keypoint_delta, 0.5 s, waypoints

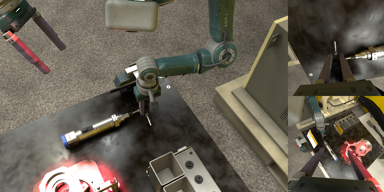R -224 481 461, 51 84 -22, -22 -12 -97, 80. L 8 816 519, -1 100 1, -95 0 -32, 24. Camera 1553, 0 81 58, 100 0 0

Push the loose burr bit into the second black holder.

R500500500 L501524500501499501501499501
